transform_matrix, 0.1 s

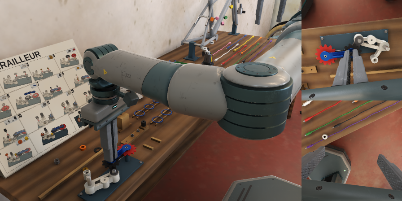R 326 -500 1009, 0 0 -100, -56 -83 0, 128. L 424 635 849, 0 0 -100, -3 100 0, 7. Base. Camera 3 1075 1323, 49 -74 -46, -83 -56 0
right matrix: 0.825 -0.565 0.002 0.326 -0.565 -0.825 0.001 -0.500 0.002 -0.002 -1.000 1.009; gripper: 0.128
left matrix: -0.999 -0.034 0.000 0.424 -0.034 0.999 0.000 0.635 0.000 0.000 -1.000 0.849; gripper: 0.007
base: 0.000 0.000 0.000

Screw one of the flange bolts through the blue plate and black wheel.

right matrix: 0.825 -0.565 0.002 0.326 -0.565 -0.825 0.001 -0.500 0.001 -0.002 -1.000 1.009
left matrix: -0.999 -0.035 0.000 0.424 -0.035 0.999 -0.001 0.634 0.000 -0.001 -1.000 0.849; gripper: 0.022
